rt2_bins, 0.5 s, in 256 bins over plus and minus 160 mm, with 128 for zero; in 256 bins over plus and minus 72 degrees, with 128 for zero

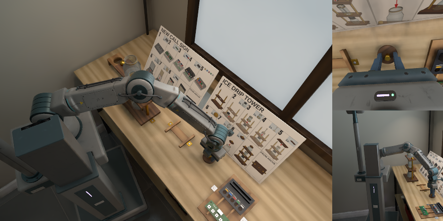R -287 -563 28, 0 -1 -100, -97 -24 0, 32. Base. Camera -584 -202 1095, 49 -23 -84, -43 -90 -1

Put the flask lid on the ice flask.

0 129 129 140 128 128 128 230 128 128 128
